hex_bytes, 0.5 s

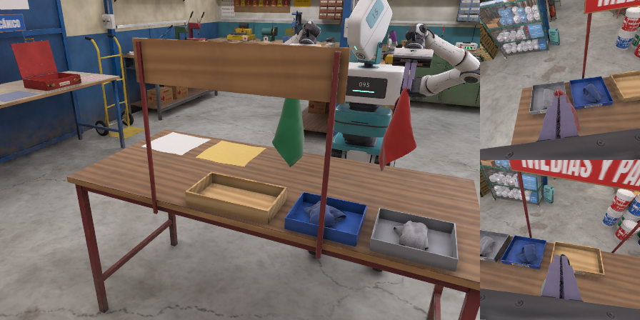R 217 284 1477, -31 65 -70, -91 0 41, 3. L 582 285 1313, -32 65 -69, -91 0 42, 3. Base. Camera 1523, 0 39 92, 100 0 0

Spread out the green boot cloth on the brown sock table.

800800800800800800F5B800800800800800800F55800800800
